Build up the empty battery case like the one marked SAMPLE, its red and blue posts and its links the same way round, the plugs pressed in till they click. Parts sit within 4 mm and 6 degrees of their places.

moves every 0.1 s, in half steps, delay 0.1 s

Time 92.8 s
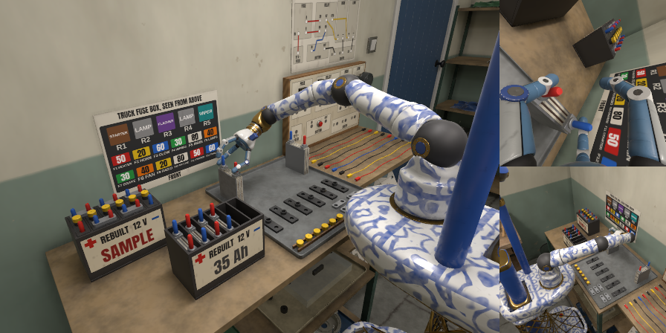C526 R473619506433550445426456551084t500451647i532519647m445532647e574555494

Ri489494500
Rt500512499i492495496m511493501
Rt500524497i484491490m524485499
Rt500530494i478487484m534480495
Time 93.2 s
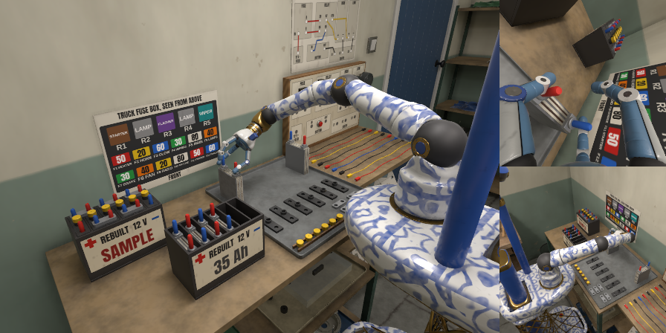C526 R473619507433550445426456551072t500450646i519511645m448531647e574555494

Ri483490489m531480495
Rt500526494i488493494m530476494
Ri497498501m525474495
hold
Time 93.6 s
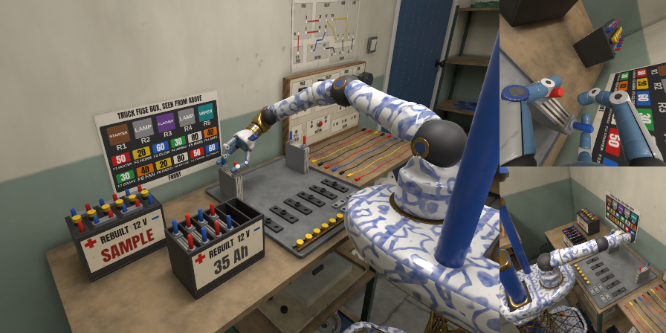C526 R473620506433550445426457551050t500456645i499500633m456533646e574556494

Rm524473495
hold
R500492500
R500488500
R502486499m524473495
R502484499
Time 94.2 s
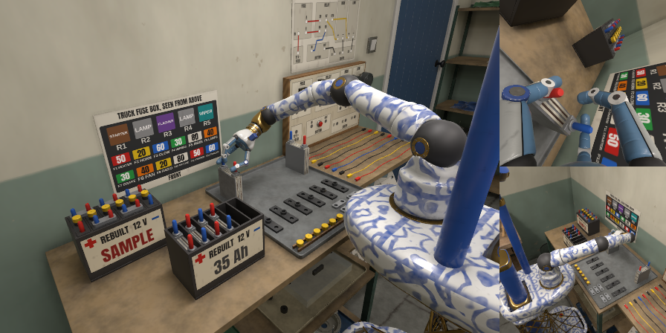C526 R473619506433550445426457551050t500456645i500500635m455531646e574556494

R503482501
R503480501
R504472500
R504470500
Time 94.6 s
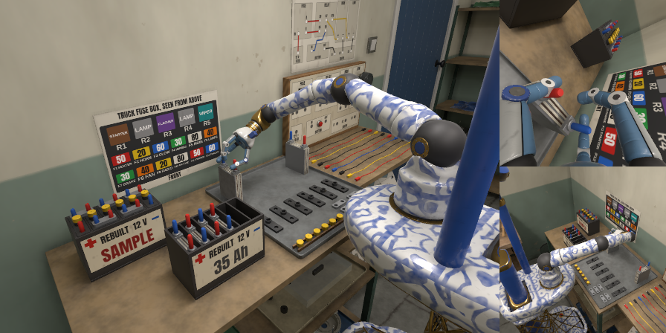C526 R473617507433549445426457551050t500456645i500500635m454530646e574554494

R504474500
R503480501
R503488501504500498500
hold
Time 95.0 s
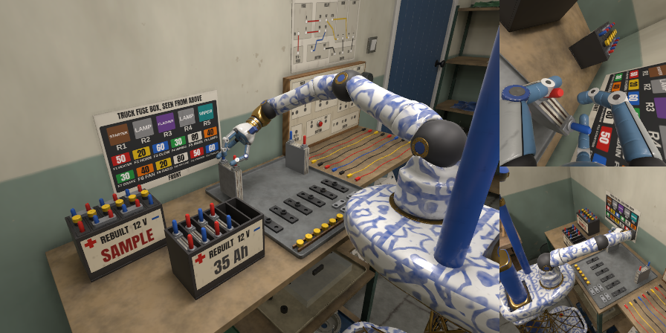C526 R473613507433549445426457551050t500456645i500500635m454530646e575552494

hold
hold
hold
Rm525474495
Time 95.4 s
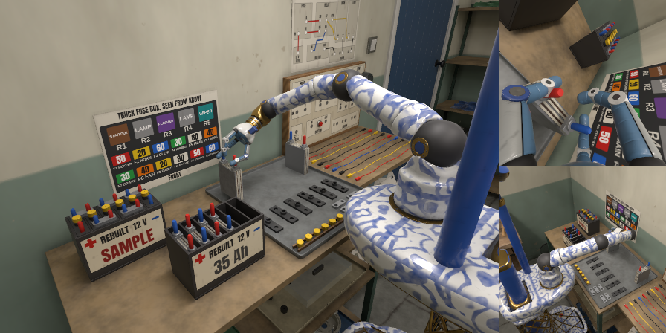C526 R473613507433550445426456551050t500456645i500500635m454530646e575552494

R504490498
hold
R504492500
hold
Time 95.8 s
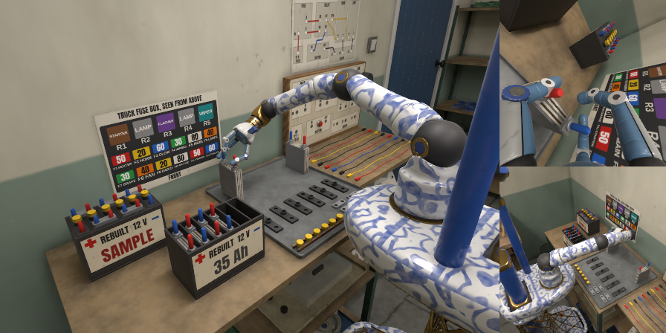C526 R473613506433550445426456551051t500456645i500500635m452529646e575551494

hold
R504490498
R504486494
R504480489
R506474484
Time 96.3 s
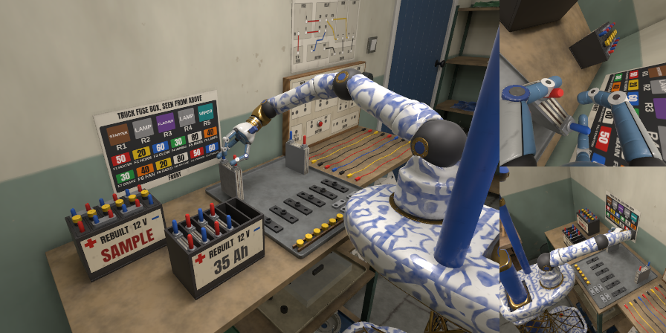C526 R473612506433550445426456551051t500456645i500500635m452529646e575550494

R509464476
R511452466504500498500
R512442455m527476495
R513436448504498500500
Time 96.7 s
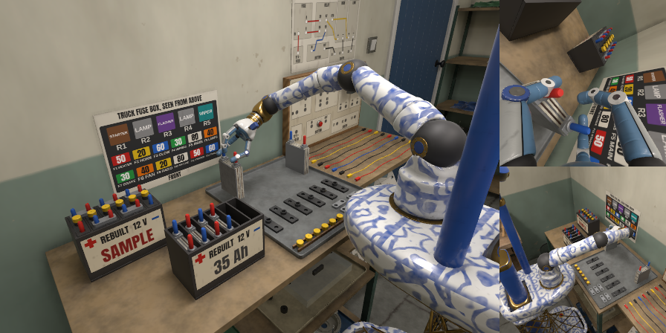C526 R474606501433550446426456551051t500456645i500500635m452528645e579543493

R513430437
R515426432
R516430424504498498500
R514436421504498500500
